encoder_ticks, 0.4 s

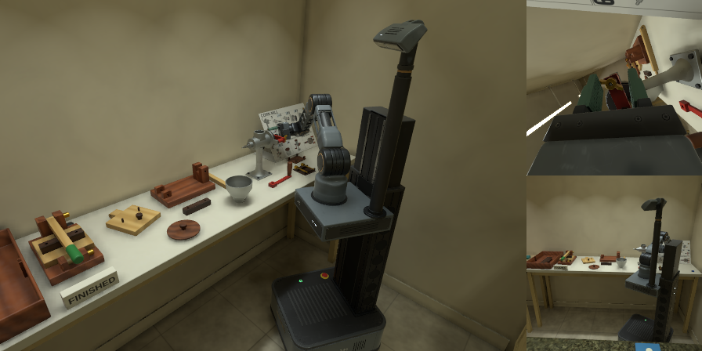R joints 99 49 83 79 90 -30, 165 -531 182, 99 -2 -13, -13 22 -97, 42. Torso joints 512. Base. Camera 673 1052 745, -25 -86 -44, -96 28 2
3171,2604,2994,2951,3075,1708,42,512,0,0,2048

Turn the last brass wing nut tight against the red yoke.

3149,2653,2942,2966,3058,1713,42,512,0,0,2049
